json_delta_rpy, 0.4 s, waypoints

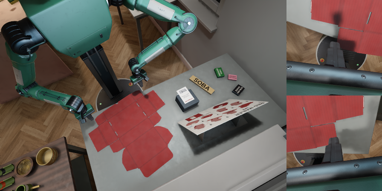R 323 -257 98, 14 0 -99, 0 -100 0, 0. L 323 158 98, 14 -1 -99, -1 -100 0, 0. Base. Camera 839 -72 1049, -41 18 -89, 58 81 -10

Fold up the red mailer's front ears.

{"right": {"position": {"x": 3.5, "y": -11.3, "z": -23.5}, "rotation": {"roll": 0.5, "pitch": 4.3, "yaw": 0.0}}, "left": {"position": {"x": 4.2, "y": 2.9, "z": -21.4}, "rotation": {"roll": 0.1, "pitch": 4.6, "yaw": 0.0}}, "base": {"forward": 0.0, "left": -0.1, "turn_left": 0.0}}
